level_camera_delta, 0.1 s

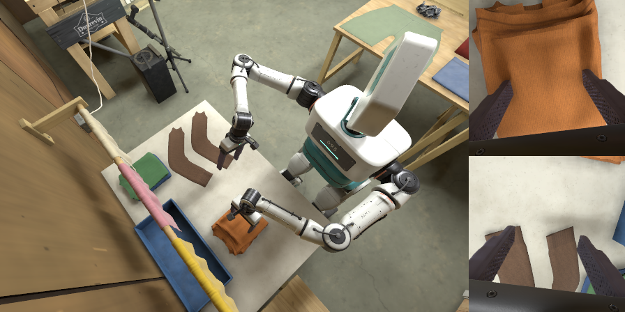R -66 991 432, -26 94 -22, -71 -34 -61, 90. L -10 1110 188, -15 98 -14, -69 0 72, 100. Base. Camera 1152, -3 91 42, 100 4 0

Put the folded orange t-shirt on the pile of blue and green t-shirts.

L499501499 B500500500
